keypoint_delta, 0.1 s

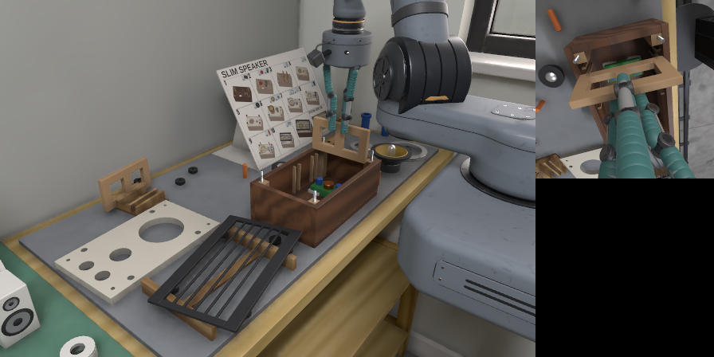R 161 339 901, 0 100 0, 99 0 -15, 19. Base. Camera 524, 0 47 89, 100 0 0

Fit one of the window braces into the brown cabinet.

R501503499506500499494500501
